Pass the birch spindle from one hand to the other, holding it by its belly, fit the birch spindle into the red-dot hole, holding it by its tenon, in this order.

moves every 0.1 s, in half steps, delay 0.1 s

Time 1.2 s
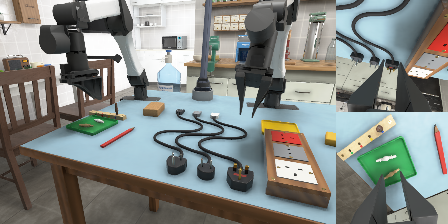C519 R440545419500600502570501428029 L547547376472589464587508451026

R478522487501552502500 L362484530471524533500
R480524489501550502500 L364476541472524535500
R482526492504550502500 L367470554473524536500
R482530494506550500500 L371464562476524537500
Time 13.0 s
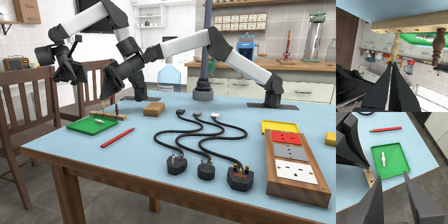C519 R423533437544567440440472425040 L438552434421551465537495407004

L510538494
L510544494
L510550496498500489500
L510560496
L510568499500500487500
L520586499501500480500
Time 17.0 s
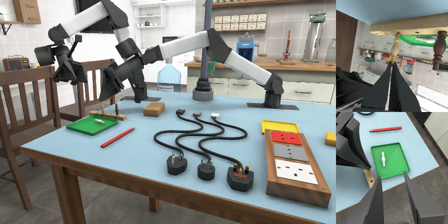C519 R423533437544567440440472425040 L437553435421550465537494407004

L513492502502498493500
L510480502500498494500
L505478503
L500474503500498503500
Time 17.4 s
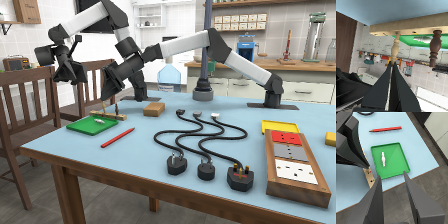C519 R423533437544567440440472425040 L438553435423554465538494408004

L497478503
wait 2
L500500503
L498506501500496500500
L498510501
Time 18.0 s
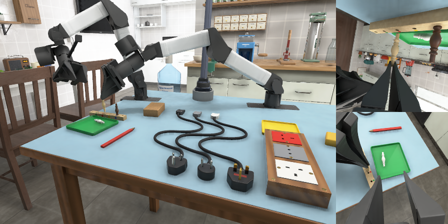C519 R423533437544567440440472425040 L438551435423553465538494408004

L496510501
L497514503500498500500
L498522504
L500532503502498496500
L501542504
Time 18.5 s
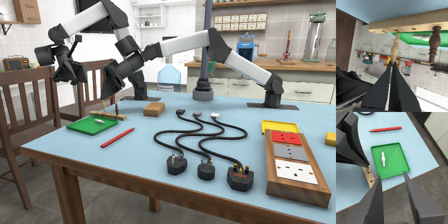C519 R423533437544567440440472425040 L438551435423552464539494408004

L502550506502500493500
L505558506502500490500
L515574508503500485500
L522588510503500479500
L525594510504500478500
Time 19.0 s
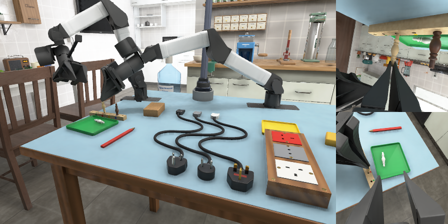C519 R423533437544567440440472425040 L438552435423553464540494408004

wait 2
L519584510504502480500
L513574512503502485500
L507564515504502489500
L503558516503502492500
L512570516504502486500
L520584517504504480500
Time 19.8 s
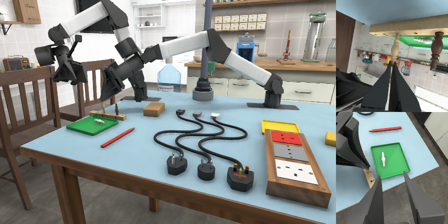C519 R423533437544567440440472425040 L438553435423552464540495408004

L521586519506504479500
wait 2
L534600515506502471500
L549620513507502462500
L561642516509502455500
L577668518510502447500
L595696521512502437500
L613722524511504430500
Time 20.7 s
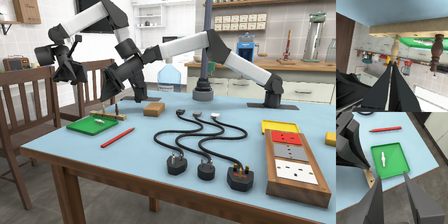C519 R423533437544567440440472425040 L438554435423552463540494408004

L623738526512504426500
L630748525513504420500
L616724524512502426500
L598694521510502436500
L575654517509502450500
L551616514505502464500
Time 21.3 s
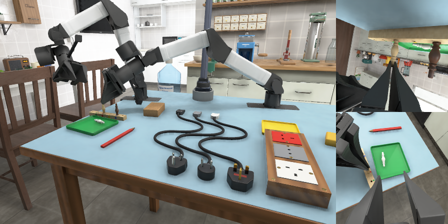C519 R423533437544567440440472425040 L438556435423552463540495408004

L533582511505502475500
L519550507501500486500
L505514506500500497500
L495486504500500506500
L493482504498502507500
L493482504
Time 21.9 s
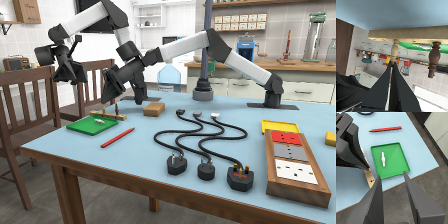C519 R423533437544567440440472425040 L438555435423551463541495409004

hold
hold
L494480502500502506520
hold
L498478507
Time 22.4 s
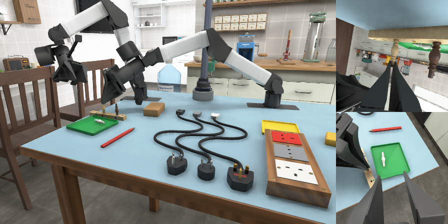C519 R423533437544567440440472425040 L438555435422551463541495409016

L502472509498500504500
L512464511
L520450514
L538436520
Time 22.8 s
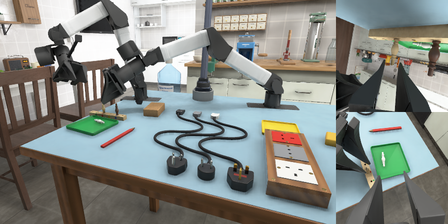C519 R423533437544567440440472425040 L439554435422551463541495409024

L557422520498498504500
L572418519
L581422517
L573438514501498502500
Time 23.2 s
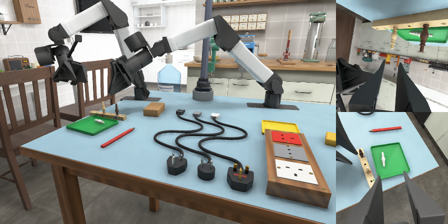C519 R423533437544567440440472425040 L447544438422550462541495409024

L553452510
L532468507
hold
hold
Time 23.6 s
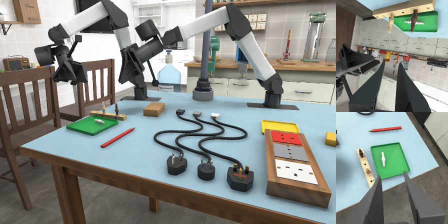C519 R423533437544567440440472425040 L457537439422550462541495409024

hold
hold
hold
hold
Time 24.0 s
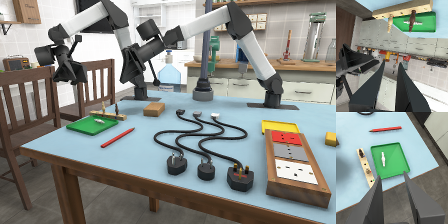C519 R423533437544567440440472425040 L457537440422550462541495409024

hold
hold
hold
hold
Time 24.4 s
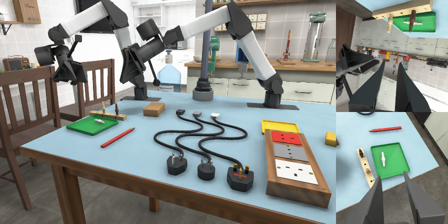C519 R423533437544567440440472425040 L457537440422550462541495409024

hold
hold
hold
hold
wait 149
done
